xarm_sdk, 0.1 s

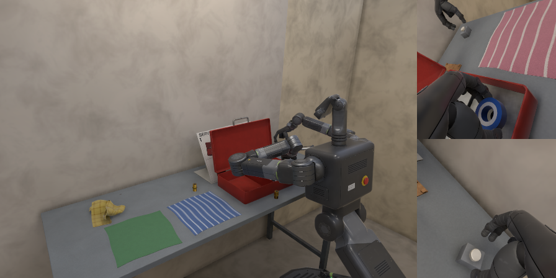R 659 -308 70, 0 0 -100, 96 26 0, 54, tips 15 12 125, 24 81 126, 6 82 126, -10 41 66, -21 39 59. L 331 -41 68, 0 1 -100, -77 64 0, 46, tips 16 -15 124, 24 -76 126, 6 -77 125, -10 -43 56, -22 -42 51. Base. Camera -646 1130 782, 79 -50 -34, -54 -84 -1
right.set_servo_cartesian([658.7, -308.2, 69.5, -179.8, -0.1, 105.3])
right.set_gripper_position(479)
right.move_thumb(14.6, 12.2, 124.7)
right.move_index(24.1, 81.1, 125.6)
right.move_middle(6.2, 81.6, 125.7)
right.move_ring(-9.9, 40.6, 65.6)
right.move_little(-21.5, 38.7, 59.4)
left.set_servo_cartesian([331.0, -40.8, 67.9, 179.9, 0.4, -129.8])
left.set_gripper_position(410)
left.move_thumb(15.6, -15.3, 124.4)
left.move_index(23.5, -76.1, 125.5)
left.move_middle(6.3, -77.2, 125.5)
left.move_ring(-10.1, -42.6, 55.7)
left.move_little(-21.7, -41.9, 51.1)
base.move(0.0, 0.0, 0.0)

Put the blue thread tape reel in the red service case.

right.set_servo_cartesian([658.8, -308.3, 69.5, -179.8, 0.0, 105.3])
right.set_gripper_position(481)
right.move_thumb(14.7, 11.9, 124.7)
right.move_index(24.1, 81.3, 125.6)
right.move_ring(-9.9, 40.6, 65.4)
right.move_little(-21.3, 38.6, 59.4)
left.set_servo_cartesian([331.3, -40.9, 62.9, 179.9, 0.4, -130.0])
left.set_gripper_position(277)
left.move_thumb(15.6, -30.3, 122.4)
left.move_index(22.6, -68.1, 124.5)
left.move_middle(6.3, -69.2, 123.1)
left.move_ring(-10.5, -42.1, 56.1)
left.move_little(-21.0, -41.1, 51.9)
base.move(0.0, 0.1, 0.0)
